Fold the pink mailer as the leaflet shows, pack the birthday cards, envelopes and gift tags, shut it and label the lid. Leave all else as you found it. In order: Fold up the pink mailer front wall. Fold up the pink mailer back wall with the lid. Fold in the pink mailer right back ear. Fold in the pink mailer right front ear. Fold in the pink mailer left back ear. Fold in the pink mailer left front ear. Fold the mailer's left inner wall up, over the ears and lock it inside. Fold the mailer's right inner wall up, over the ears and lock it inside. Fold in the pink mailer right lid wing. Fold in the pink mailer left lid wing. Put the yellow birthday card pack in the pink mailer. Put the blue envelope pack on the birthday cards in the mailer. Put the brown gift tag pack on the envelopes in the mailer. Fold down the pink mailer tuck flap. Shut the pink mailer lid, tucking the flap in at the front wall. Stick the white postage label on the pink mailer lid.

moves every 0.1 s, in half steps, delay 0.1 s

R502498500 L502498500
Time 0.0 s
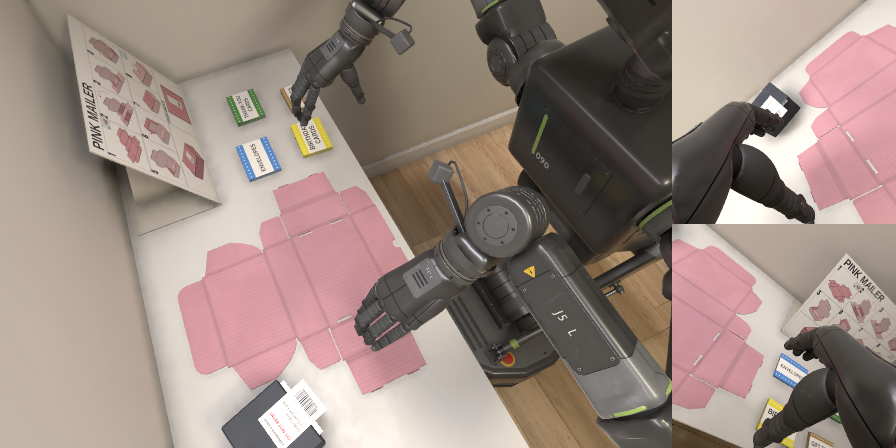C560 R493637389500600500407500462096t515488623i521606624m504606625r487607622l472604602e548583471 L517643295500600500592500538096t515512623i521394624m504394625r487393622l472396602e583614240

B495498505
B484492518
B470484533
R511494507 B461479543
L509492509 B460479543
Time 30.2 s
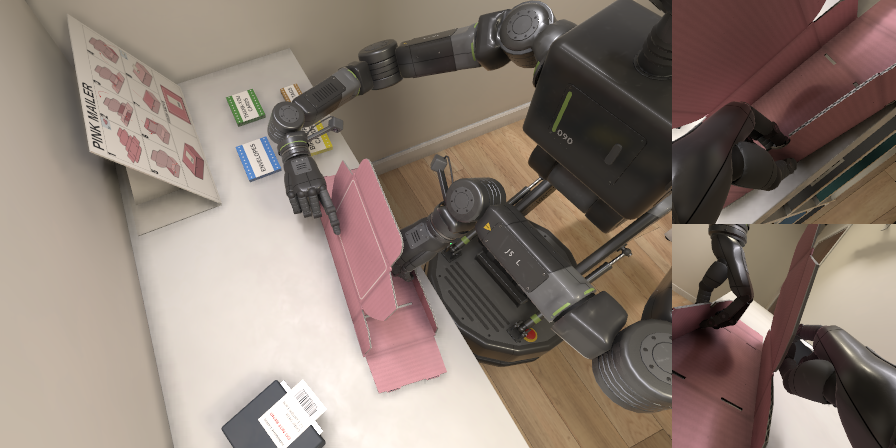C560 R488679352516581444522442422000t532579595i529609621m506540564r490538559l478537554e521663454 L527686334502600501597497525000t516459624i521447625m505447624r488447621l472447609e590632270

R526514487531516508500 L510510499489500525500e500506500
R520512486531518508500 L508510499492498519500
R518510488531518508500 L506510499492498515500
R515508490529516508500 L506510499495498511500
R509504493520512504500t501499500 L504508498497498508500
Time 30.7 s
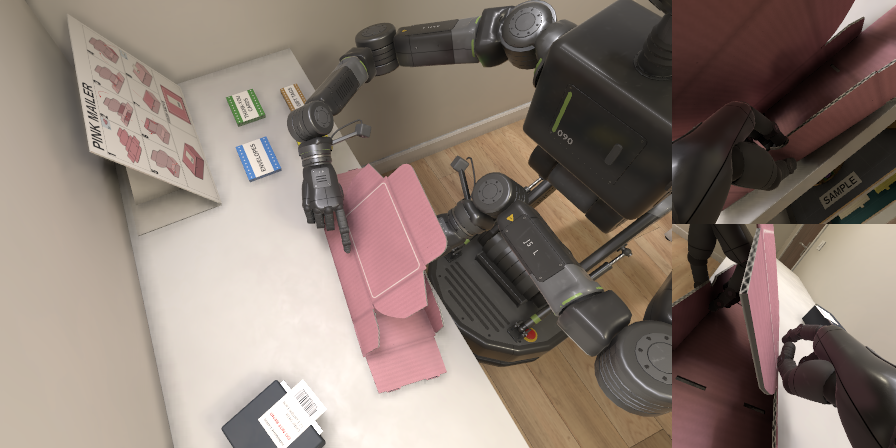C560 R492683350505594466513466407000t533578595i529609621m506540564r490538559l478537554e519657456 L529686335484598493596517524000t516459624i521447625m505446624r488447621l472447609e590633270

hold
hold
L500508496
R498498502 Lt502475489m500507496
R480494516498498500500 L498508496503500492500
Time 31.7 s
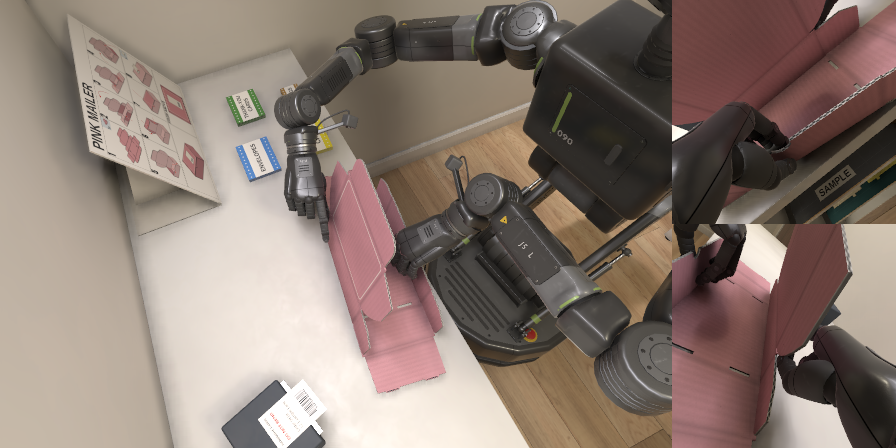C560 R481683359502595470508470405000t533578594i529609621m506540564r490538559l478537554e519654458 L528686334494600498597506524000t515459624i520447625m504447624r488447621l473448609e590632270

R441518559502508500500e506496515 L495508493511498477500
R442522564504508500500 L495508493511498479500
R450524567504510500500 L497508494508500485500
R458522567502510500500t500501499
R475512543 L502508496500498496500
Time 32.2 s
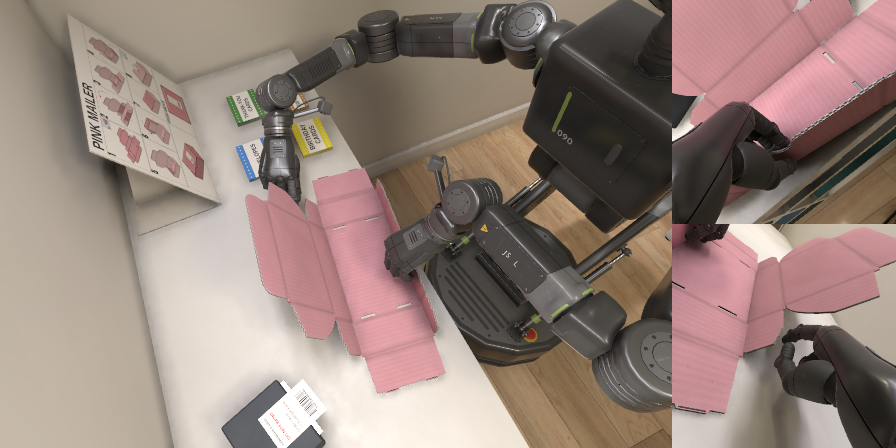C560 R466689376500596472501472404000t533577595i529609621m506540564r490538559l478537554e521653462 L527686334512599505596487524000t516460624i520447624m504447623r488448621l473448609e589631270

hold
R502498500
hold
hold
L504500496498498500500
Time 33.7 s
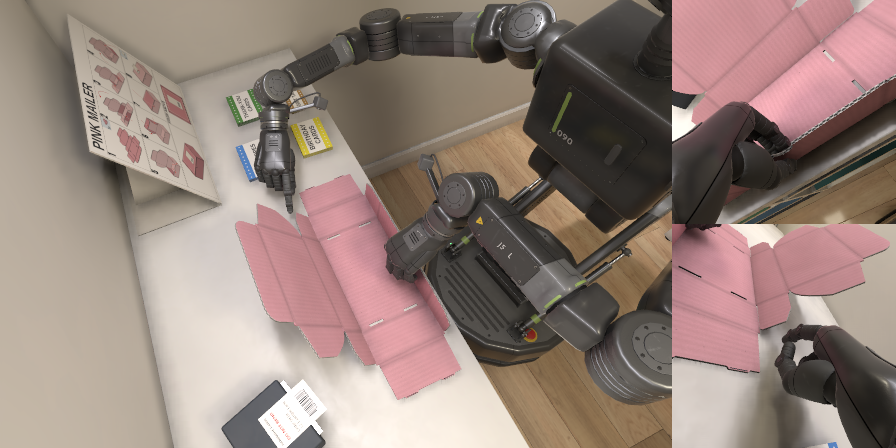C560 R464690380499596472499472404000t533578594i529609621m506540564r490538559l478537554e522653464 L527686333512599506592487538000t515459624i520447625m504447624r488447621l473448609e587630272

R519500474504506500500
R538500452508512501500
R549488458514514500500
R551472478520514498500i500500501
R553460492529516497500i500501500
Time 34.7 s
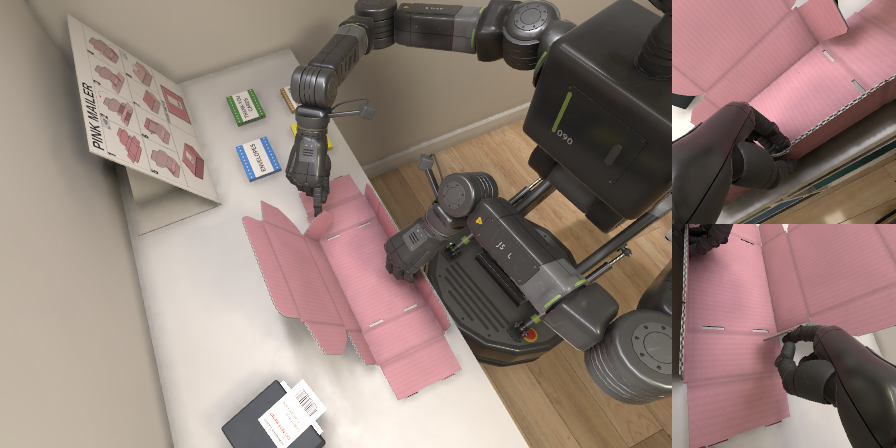C560 R485678371501600508477509403000t533578594i528610622m506540564r490538559l478537554e518644462 L527686333512599505592487538000t515459624i520447625m504447623r488447621l473448609e587630273

R534490438515510496500
R518504434
R501514440i501501499
R490518452i501502499
R491512473
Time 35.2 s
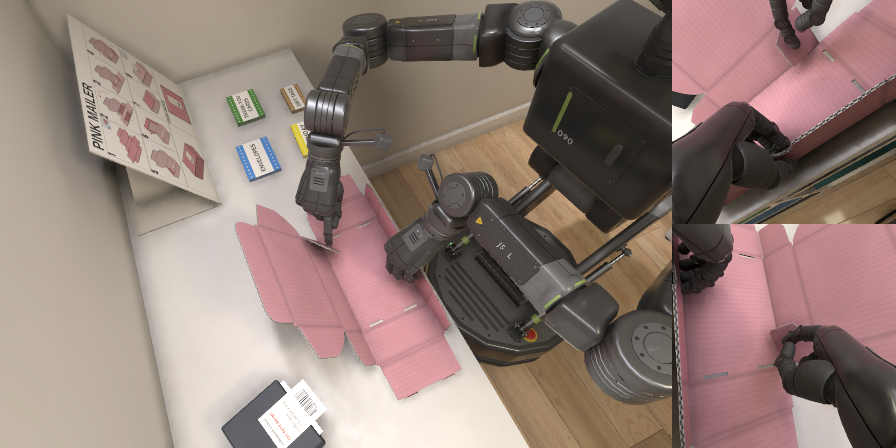C560 R490678356505598517471518406000t533578594i529608622m506540564r490538559l478537554e512643445 L527686333512599506592487538000t515459624i520447625m504447623r488447621l473448609e587630273

hold
hold
Lt503475489i500513494
hold
Li499512495
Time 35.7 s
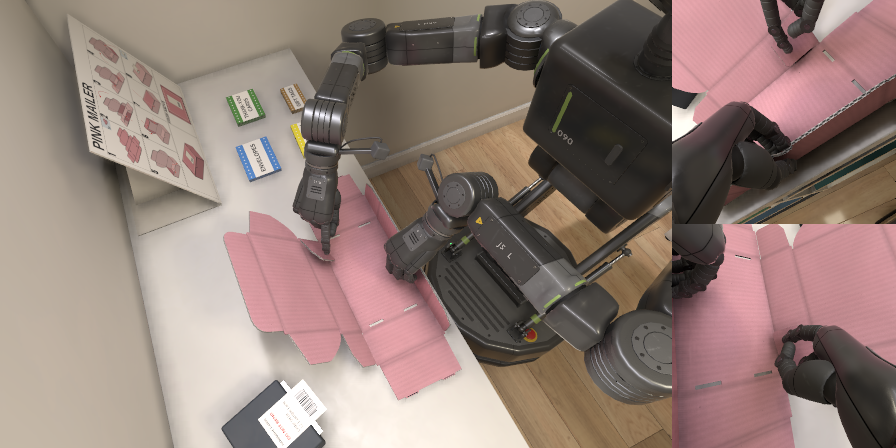C560 R489680354505599517471517406000t533578594i529610621m506540564r490538559l478537554e511644442 L527686333512599505591487538000t516460624i522447624m504447623r488447621l473448609e587630273

R500498500 Li498510496
hold
hold
hold
R493462521
R486428547498498502500
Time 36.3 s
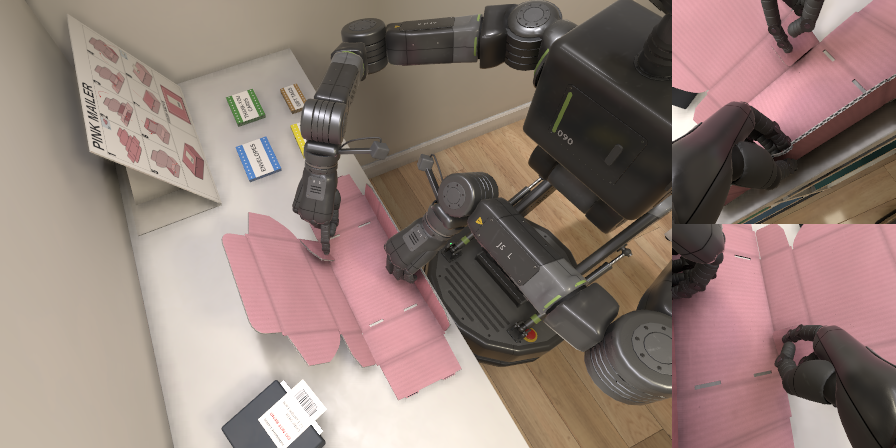C560 R489680354505599516471517406000t533578594i529610621m506540564r490538559l478537554e511644442 L527686333512599505592487538000t516459624i522447625m504447623r488447621l473448609e587630273

R487420561496498504500
R496440566494500501500i499500500
R519470575i500499500
R545500582496500500500e539490593
R561516584e552488605
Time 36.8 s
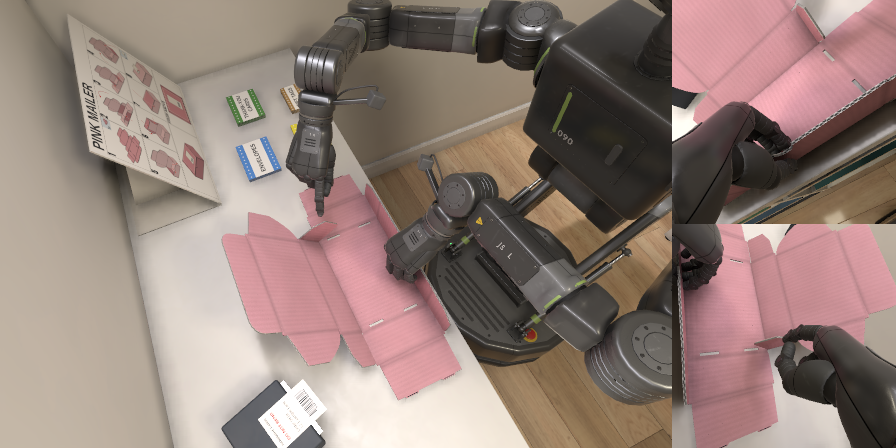C560 R488665369503599513472513405000t533578594i529610621m506540564r490538559l478537554e515639456 L527686333512599505592487538000t516460624i522447625m504447623r488447621l473448609e587630273

R567518584498500502500
R569522579496500502500
R572528573496500500500
R572538557496500500500
R567544532496500500500 Lt502476489i498511495
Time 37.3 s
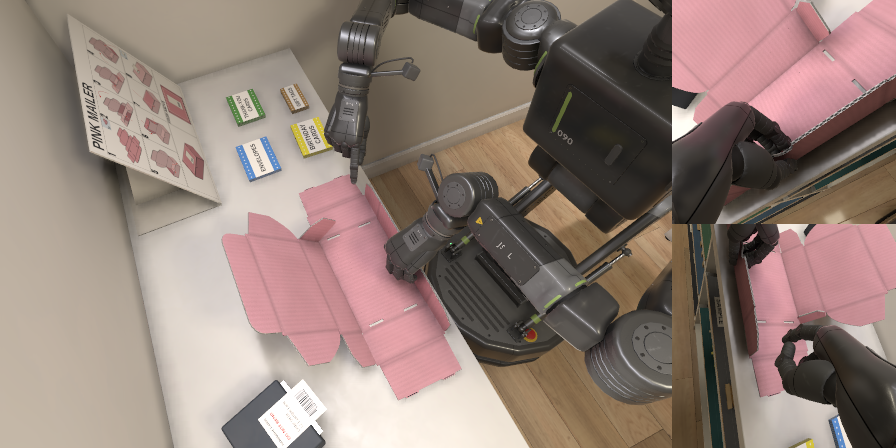C560 R505671391502600509471509405000t533578594i529610621m506540564r490538559l478537554e532634482 L527686333512599505592487538000t516459624i522447625m504447623r488447621l473448609e587630273

R543538497
R512524467
R480508451506500499500 Lt503476489i499513494
R456498446512500497500
R455492440513500495500
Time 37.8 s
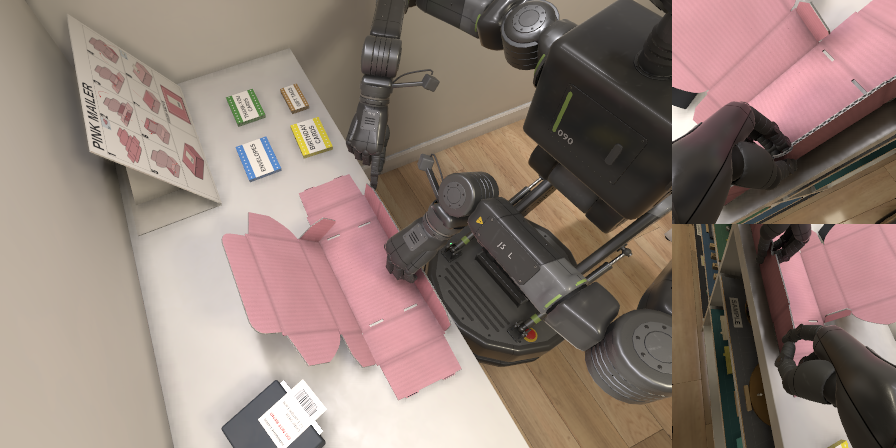C560 R513679389502600509472509405000t533578594i529609621m506540564r490538559l478537554e534635484 L527686333512599505592487538000t515460624i521447624m504447623r488447621l473448609e587630273

R468494434510500497500i499500500
R492494431e451514422 L504508500
R514496431502500500500i499501500
R537496442i500503500
R552498456i500502500
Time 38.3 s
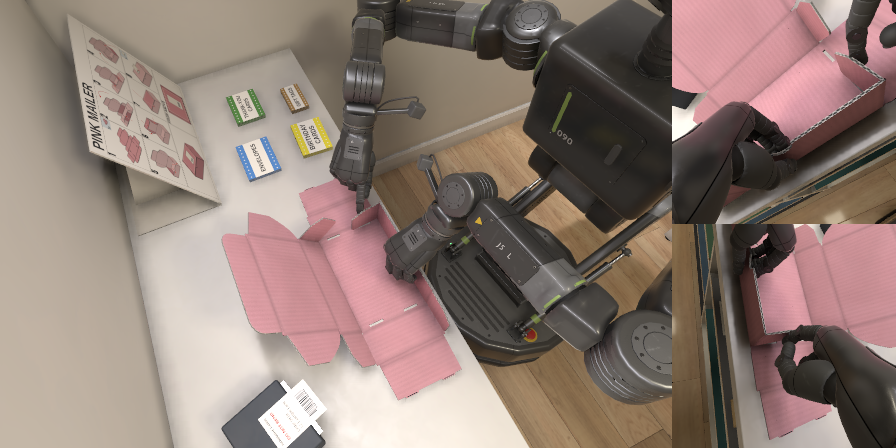C560 R507678372505599516472517406000t533578594i528608622m506540564r490538559l478537554e519642463 L527686333512599505592487538000t516460624i521447624m504447623r488447621l473448609e587630273

R555498474i501502500
R550498488i501502499
R530500498i501502499
Ri502502499
hold
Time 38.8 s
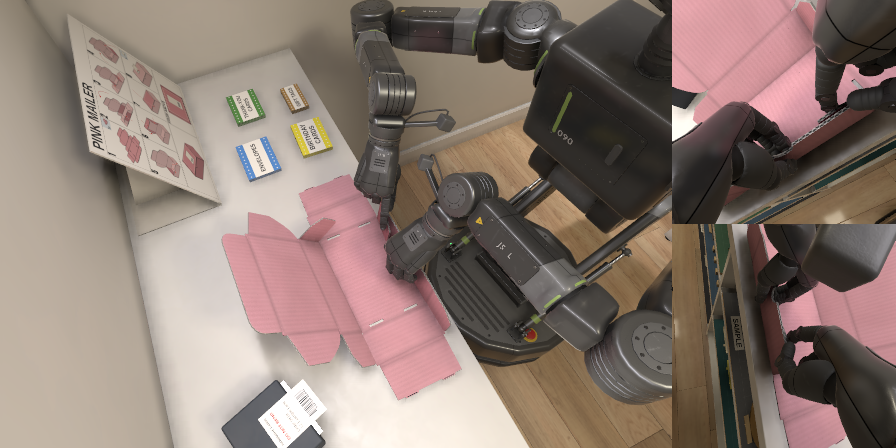C560 R518678366504599516472517406000t533578594i528611621m506540564r490538559l478537554e516643457 L527686333512599505592487538000t516460624i521447624m504447623r488448621l473448609e587630273

R502498498
R498494500
R471480509
R441464519
R434454532496502500500i500497500
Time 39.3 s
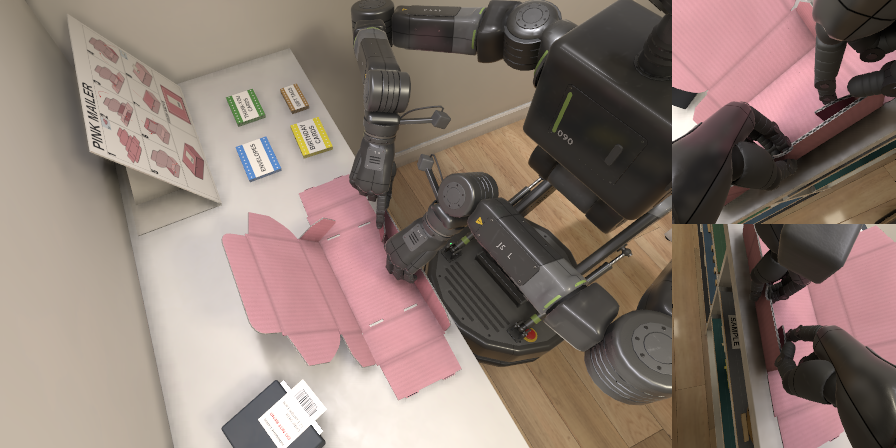C560 R512674368505599516472517406000t533578594i530613621m506540564r490538559l478537554e516642459 L527686333512599505592487538000t516460624i521447624m504447623r488448621l473448609e587630273

R443454542490502497500 L502508498500500496500
R458460549485506492500i499498500 L498508498506500487500
R469470557484510486500 L493510495511500477500
R477478560482512482500 L495510495508500483500
R483482560480514480500 L498508498
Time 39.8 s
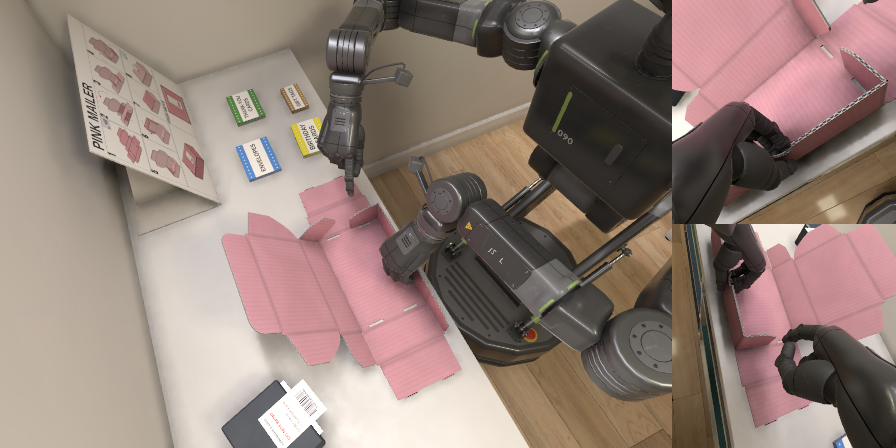C560 R501666380513599504468508406000t533578594i529610621m506540564r490538559l478537554e522638470 L526686333522597510590476537000t516460624i521448624m504447623r488448620l473448609e586630273

R485482561479514477500 Li499511495r500502499
R487484557480514480500
R492490535488510486500
hold
hold
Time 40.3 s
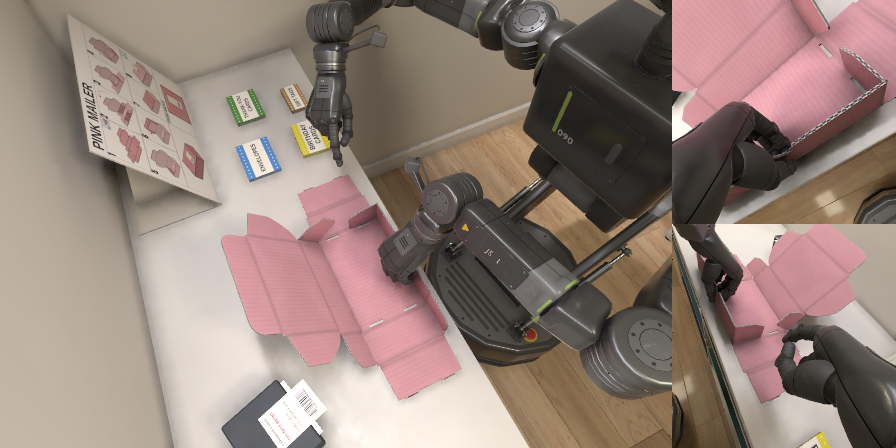C560 R499662392528595486458499409000t533578594i529610621m506540564r490538559l478537554e535633485 L526686333523597510589475537000t515460624i520448624m504448623r488448620l473448609e586631274

R502498498
hold
Rt500492510i499504499m500500505r500500501
Rt498465528i497510494m499508527r500499515l501498504
Rt492420529i494514491m499538548r498520546l500503530
Rt484402505i494514489m499574541r497566553l495537550
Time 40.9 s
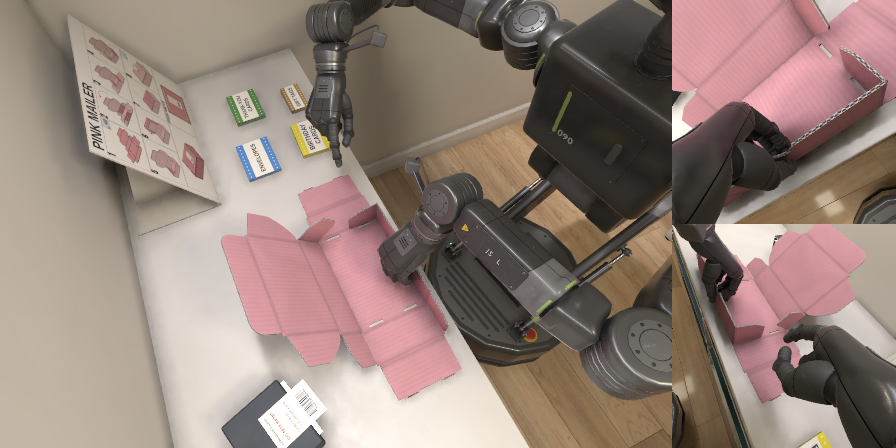C560 R499662392528595487458500409000t533568607i527614619m505540573r490536563l478537555e535633485 L526686333523597510589475537000t515460624i520448624m504448623r488448620l473448609e586631274

Rt487427490i496511491m499581515r498589528l490581530
Rt491458481m499553495r500568501l490580501
Rt496484488r501531491l497550479
Rt496493492m500506496r500513493l500517485
R498500498498500498500t498498497r500507496l501507492 L502508498500500498500
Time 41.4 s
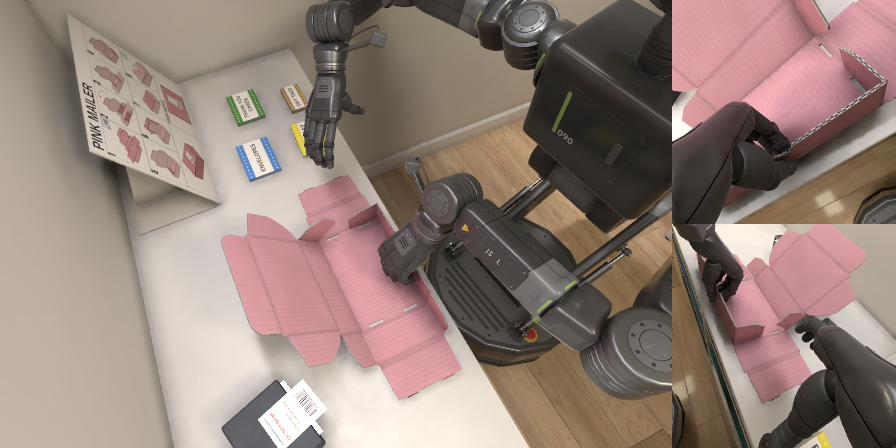C560 R499662392528595487458500409096t517466610i522630607m504628610r488624609l468618591e535633485 L526686333523597510589475537000t515460624i520448624m504448623r488448620l473448609e586631274

R483510488491504487500t499499498l501503497 L498508496503500492500
R466520480485508474500m500501500 L496510496506500487500
R457524475482510468500 L496508496505500489500
R455524472482510468500
R457522473481510470500e475524469 L502508498
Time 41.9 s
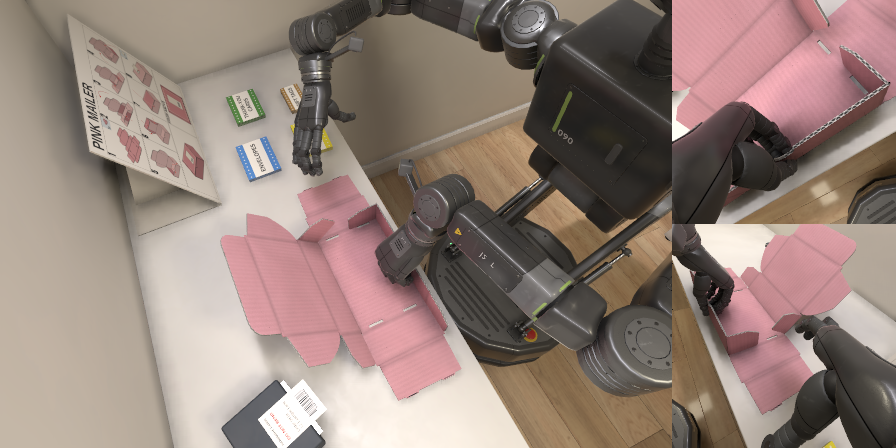C560 R492666388544586475453498412096t515464606i522630607m504631608r488631605l470624584e530639479 L525686333529595513588468536000t516461624i520448624m504448623r488448620l473448609e585631274

R459522475482510468500
R459522475482510468500
R461526475480512467500
R461526475479512469500
R463524473481510470500
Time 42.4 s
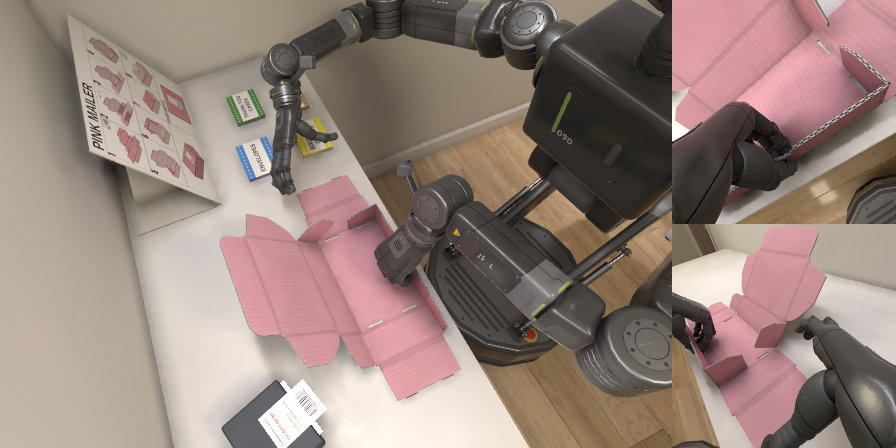C560 R482671381562566457445497416096t515464606i522630607m504631608r488631605l470624584e525645471 L525686333529595513588468536000t516461624i520448624m504448623r488449620l473448609e585631274

R466524468483508470500
R472524462487508472500
R492522449496506481500
R510520435503504488500
R521516428507502493500
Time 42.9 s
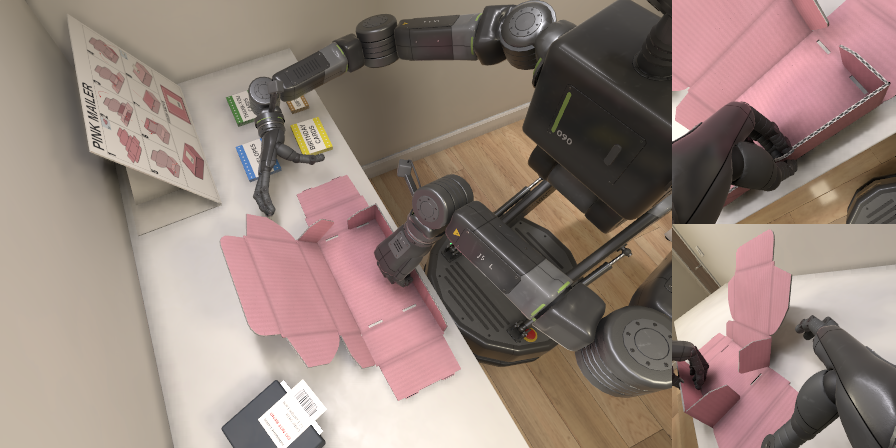C560 R475678371572543445439501421096t515464606i521630607m504631608r488631605l470624584e520655459 L525686333529595513588468536000t516461624i520448624m504448623r488449620l473448609e585631274

R527510429509500495500e487500470
R532500435511502493500 Lt504474489m500504498
R537494446511504493500r500499500
R542490465509510493500t500501501i500499501m500499501
R547488481509516493500i500500501m500499500r500498501l500499501
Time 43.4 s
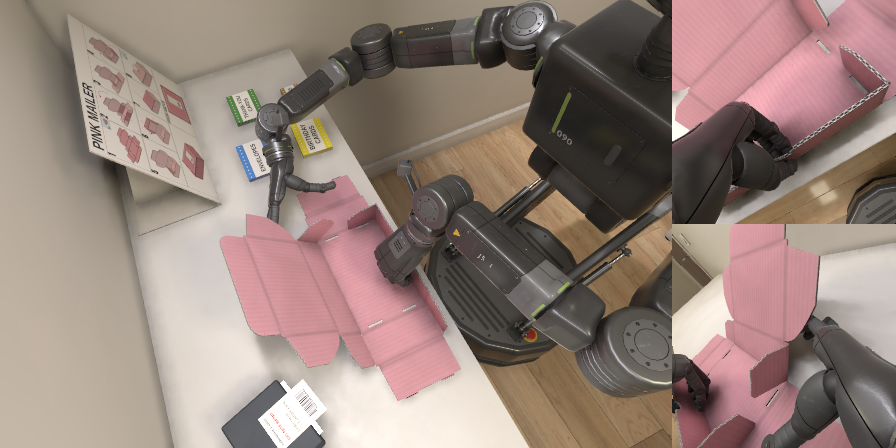C560 R482680353574542447437513423096t515464606i521630607m504631608r488630605l470624584e517655453 L525686333529595513588468536000t516461624i520448624m504448623r488449620l473448609e585631274

R547490495509520493500t500503502i500498501m500499500r500499501
R548490502507522491500t500506505i500496503m500498501r500499502
R550490504507522491500t500511507i500493504m500497502l500501499
R548490502509522493500t500510507m500497502r500499501
R541492493507526495500t500510506i500494503m500496502
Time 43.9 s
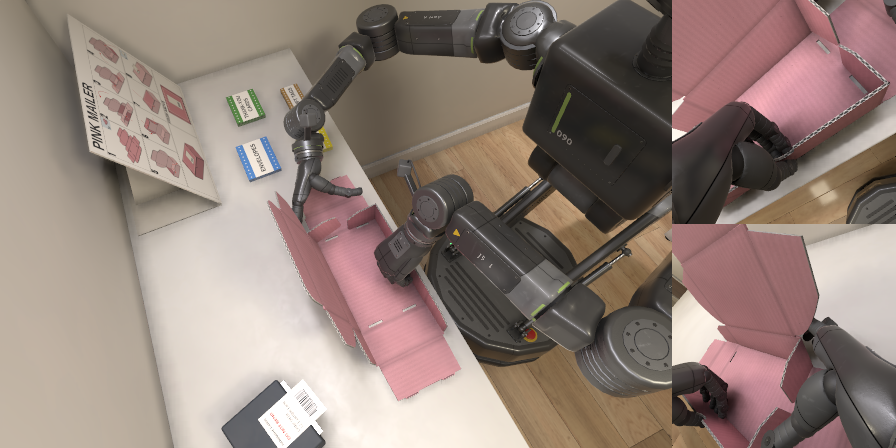C560 R494677352565541436425524438096t515472612i521625610m504627610r488629607l470622587e522649466 L525686333529595513588468536000t516461624i520448624m504447623r488448620l473448609e585631274

R534496486504530496500
R526500481500530498500t500490494i500504499m500501501
R519502478500528502500i501506498
R514506482497520508500i501505498m500502500e496488498
R510512487492512513500i501502499r499498501e500500498
